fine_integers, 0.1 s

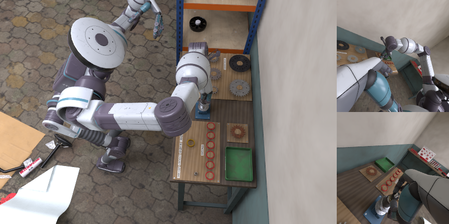R 635 33 950, 0 1 -100, 29 -96 -1, 9, tips 23 38 133, 26 80 136, 9 56 78. L 296 269 1151, -40 -86 -32, -92 35 20, 119, tips 21 14 152, 30 -130 154, 6 -130 154. Base. Camera 604 -827 2341, -9 47 -88, 99 14 -2
63458,3292,94952,-31012,-4520,-71,905,2347,3836,13290,2596,7986,13551,888,5576,7832,29598,26890,115082,12088,-15195,6279,11900,2137,1358,15191,2994,-12966,15358,581,-13017,15447,0,0,0

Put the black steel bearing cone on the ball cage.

63455,3293,94852,-30226,-8264,-55,1455,2347,3336,13290,2496,8386,13451,888,5476,8232,29594,26912,115070,12088,-15195,6279,11900,2134,1350,15194,2995,-12957,15361,581,-13008,15449,2,-12,-1
